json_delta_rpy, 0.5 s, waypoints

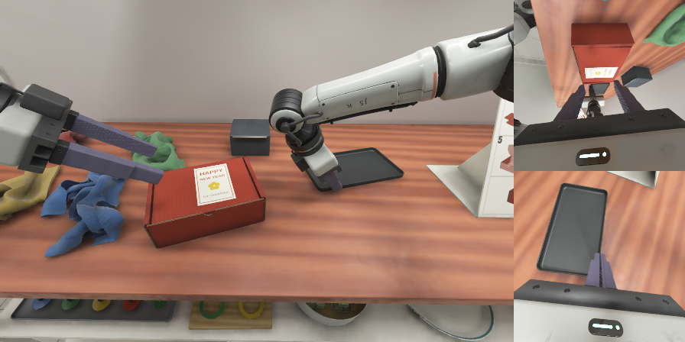R 469 -322 21, -2 -57 -82, -100 5 -1, 2. L 477 72 173, 14 -73 -67, 98 19 0, 70. Base. Camera 152 -24 392, 74 -21 -64, -28 -96 0

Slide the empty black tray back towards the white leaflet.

{"right": {"position": {"x": 82.7, "y": -147.0, "z": 1.1}, "rotation": {"roll": 0.0, "pitch": 0.0, "yaw": -0.9}, "grip": 0.00}, "left": {"position": {"x": 0.1, "y": 0.1, "z": 0.5}}}
